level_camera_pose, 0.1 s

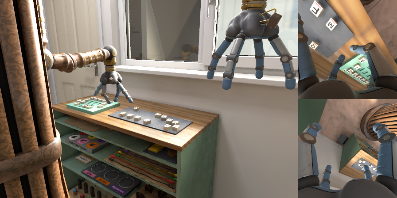R 274 100 577, 0 100 0, -69 0 73, 195, tips 0 -110 179, 109 0 179, 0 109 179, -109 0 179. L -227 332 1193, 0 100 1, -56 0 -83, 31, tips 0 25 179, 146 0 157, 0 -25 179, -146 0 157. Base. Camera 419, 0 26 96, 100 1 0
R568525394500600500431500573195t500500500i500500500m500500500r500500500 L443583548500600501444500417031t500500500i500500500m500500500r500500500 B500500500

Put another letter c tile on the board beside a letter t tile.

L459583543500600500445500416031
